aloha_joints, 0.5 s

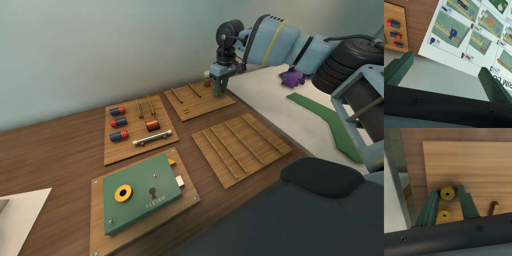R joints 136 48 -96 75 -84 94 -167, 617 -372 29, 0 0 -100, -23 97 0, 33. L joints 170 60 -75 113 -66 114 -120, 397 300 317, 41 0 -91, 0 100 0, 110. Torso joints 258. Base. Head -27 48. Camera 229 -36 337, 60 -31 -74, -45 -89 0
[2.967, 1.042, -1.305, 1.979, -1.159, 1.997, -2.091, 1.00, 2.382, 0.843, -1.678, 1.309, -1.466, 1.632, -2.912, 0.30, 0.258, 0.000, 0.000, 0.000, -0.472, 0.830]

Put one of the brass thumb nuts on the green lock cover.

[2.967, 1.042, -1.305, 1.979, -1.159, 1.997, -2.090, 1.00, 2.378, 0.844, -1.678, 1.310, -1.467, 1.629, -2.912, 0.00, 0.258, 0.000, 0.000, 0.000, -0.470, 0.829]
